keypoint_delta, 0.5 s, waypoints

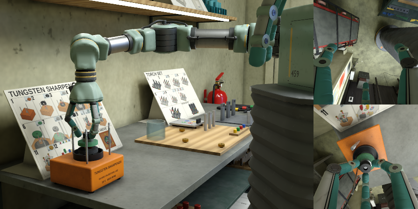R -202 247 1032, 0 100 0, 99 0 15, 34, tips 0 -25 147, 21 12 146, -22 12 147. L 180 11 475, 0 100 0, -17 0 99, 142, tips 0 82 147, 71 -41 147, -71 -41 147. Base. Camera 397, 0 16 99, 100 0 0

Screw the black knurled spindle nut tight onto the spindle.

R500499500542501450459501549t500501500i499499500m500500500 B500500500
